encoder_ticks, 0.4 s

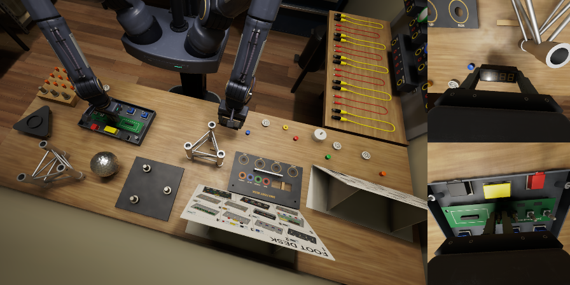R joints -3 55 -2 102 -39 30 40, 461 -158 41, -1 0 -100, -5 -100 0, 13. L joints 26 32 -1 117 -40 27 5, 367 354 90, 0 0 -100, -5 -100 0, 79. Torso joints 580. Base. Camera 806 370 858, -39 -7 -92, -26 97 3
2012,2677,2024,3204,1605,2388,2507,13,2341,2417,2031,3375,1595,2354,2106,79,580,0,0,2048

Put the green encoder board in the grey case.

2011,2687,2019,3202,1602,2380,2510,0,2341,2417,2031,3375,1595,2355,2106,70,580,0,0,2048
